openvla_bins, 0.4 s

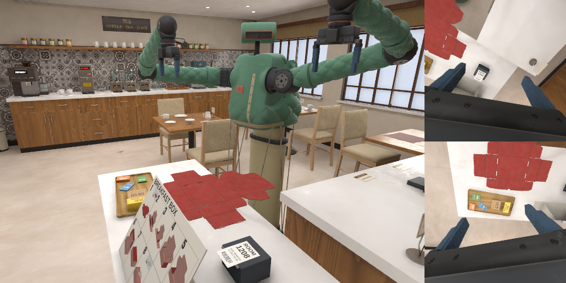R -200 -313 1225, 0 95 30, 69 22 -69, 110. L 383 -230 832, 0 95 30, 69 22 -69, 110. Base. Camera 1499, 0 -96 -29

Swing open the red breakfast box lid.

128 128 128 128 128 128 255 129 128 128 128 128 128 255 136 165 119
